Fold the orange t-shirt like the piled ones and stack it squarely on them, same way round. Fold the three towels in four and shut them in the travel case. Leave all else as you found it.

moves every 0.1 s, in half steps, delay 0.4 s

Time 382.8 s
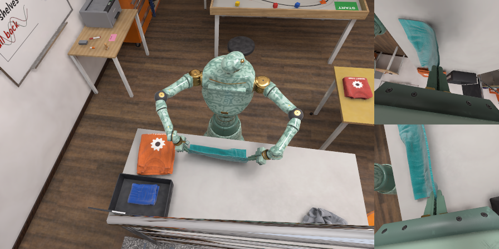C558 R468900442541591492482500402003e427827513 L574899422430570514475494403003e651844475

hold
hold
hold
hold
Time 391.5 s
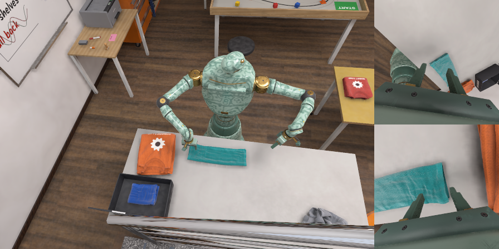C558 R473919457506600499402507519064e427840512 L617883439458591493430463438051e677836506

R560506492499500502500
R576508491498500503500
R577506489498500503500
R576506491498500503500
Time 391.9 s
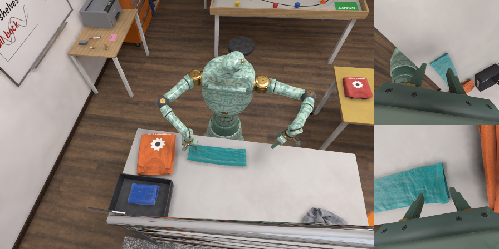C558 R474919457507600499402507519075e427840512 L617883439458591493430463438051e677836506

R576506491
R576506491498500503500
R576506491
R576506491499500504500
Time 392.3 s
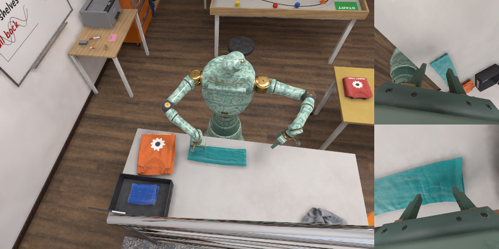C558 R490921455504600498402505519076e435842504 L617883439458591493430463438051e677836506

R576506491
R574508490499500502500
R569508491498498503500
R544504496
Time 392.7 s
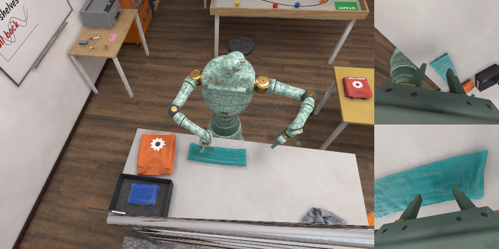C558 R506922453502600497402502519076e447844496 L617883439458591493430463438051e677836506

R517500500
hold
L499498502
R499502502
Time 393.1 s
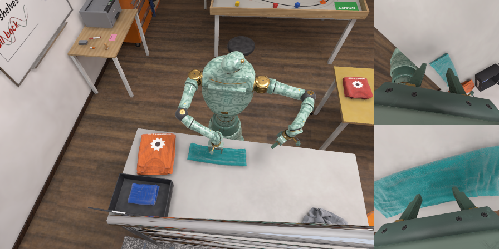C558 R521924451499600497402499518076e461846490 L617883439458591493430463438051e677836506

R502522504
R504546505
R506558506500498500500
R506556506
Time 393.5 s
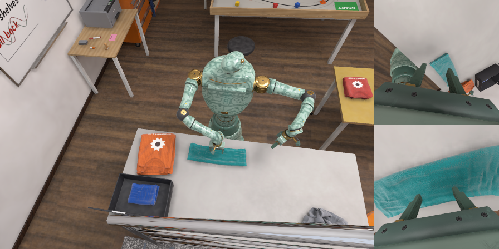C558 R521924451499600497402500518076e463846489 L617883439458591493430463438051e677836506

R504540505
R501524503
R500516500
R499516502
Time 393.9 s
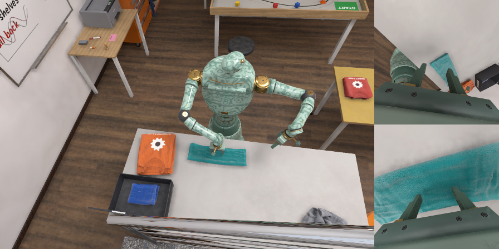C558 R522933452499600497402499518076e465851489 L617883439458591493430463438051e677836506

hold
hold
hold
R499506502500498500493
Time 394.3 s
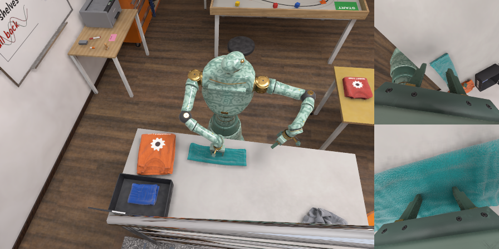C558 R523939452499600497402500518076e467856490 L617883439458591493430463438051e677836506

hold
hold
R499506502500500500497
hold
hold
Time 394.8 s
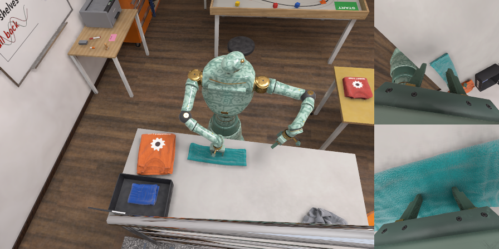C558 R523939452499600496401500517069e466856490 L617883439458591493430463438051e677836506

R497506501502500501495
hold
R499506502500500500497
hold
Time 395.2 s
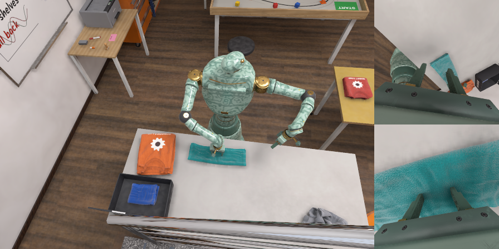C558 R523939452500600496401500517066e466856490 L617883439458591493430463438051e677836506

R499506502500500500494
hold
hold
hold
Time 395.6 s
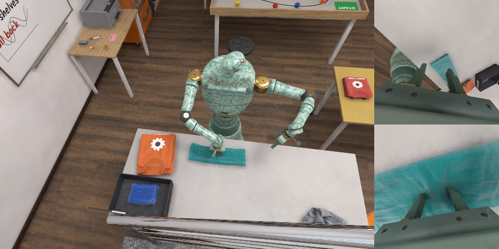C558 R523939452500600496401500517059e466856490 L617883439458591493430463438051e677836506

R499506502502500501492
hold
hold
hold
R497506501500500500493
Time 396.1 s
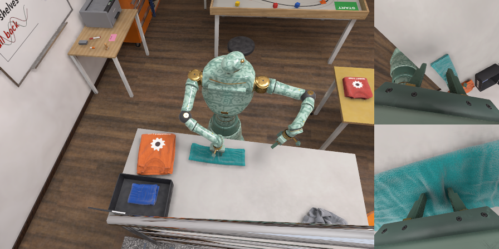C558 R523939452500600496401500517045e466856490 L617883439458591493430463438051e677836506

hold
R497506501500500500497
hold
R499506502500500500494
hold
